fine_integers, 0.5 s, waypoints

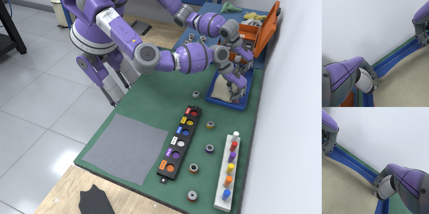R 663 -85 36, 0 0 -100, 100 1 0, 0, tips 16 42 123, 21 56 125, 4 57 125, -13 52 121. L 662 105 35, -1 0 -100, -100 -1 1, 0, tips 16 -42 122, 20 -57 124, 4 -58 124, -12 -55 122. Base. Camera 656 -889 731, -27 63 -73, 92 40 0
66303,-8544,3635,-22063,-22332,7,0,1596,4174,12267,2087,5630,12503,356,5697,12474,-1253,5219,12148,66170,10485,3492,22280,-22084,-66,25,1559,-4229,12174,2042,-5700,12381,398,-5809,12430,-1240,-5537,12153,0,0,0

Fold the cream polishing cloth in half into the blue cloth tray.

66574,-8533,3269,-22038,-22286,202,0,1584,4777,12054,2053,5097,12298,380,5476,12358,-1254,5250,12150,66362,10466,3117,22200,-22028,-182,0,1613,-4455,12098,2019,-5481,12303,397,-5774,12420,-1241,-5530,12155,-11,-20,0
